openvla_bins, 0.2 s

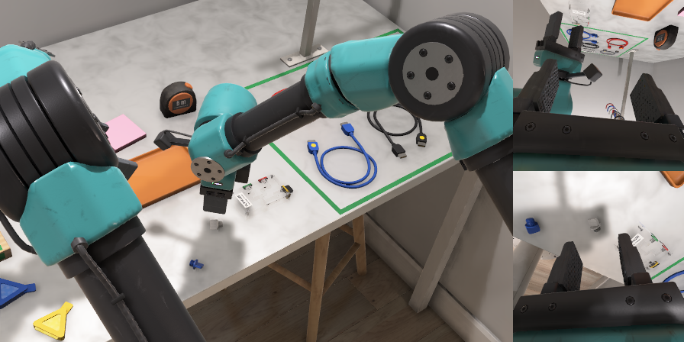R -67 39 1226, -12 64 76, 12 -75 65, 46. L -227 -29 1111, 57 18 80, -56 -63 54, 88. Camera 990, 9 -70 -71

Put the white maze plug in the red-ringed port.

118 139 134 121 111 103 124 127 134 135 128 128 128 239
